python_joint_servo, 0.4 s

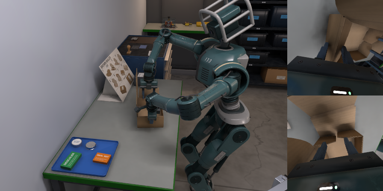R joints 106 30 -122 105 -84 64 -21, 436 -130 85, 2 -2 -100, -100 -2 -2, 56. L joints 87 46 -107 109 -84 47 -122, 422 95 63, 2 -46 -89, 1 -89 46, 43. Torso joints 385. Base. Camera 451 1285 863, 1 -88 -48, -100 -1 -1
right.servo_j([1.844, 0.528, -2.134, 1.838, -1.465, 1.123, -0.362])
right.gripper.move(0.056)
left.servo_j([1.516, 0.808, -1.873, 1.902, -1.474, 0.826, -2.132])
left.gripper.move(0.043)
torso.move(0.385)
base.move(0.000, 0.000, 0.000)

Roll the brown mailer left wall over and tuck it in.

right.servo_j([1.835, 0.527, -2.140, 1.838, -1.474, 1.114, -0.357])
left.servo_j([1.600, 0.658, -1.976, 1.954, -1.802, 0.973, -1.754])
left.gripper.move(0.038)
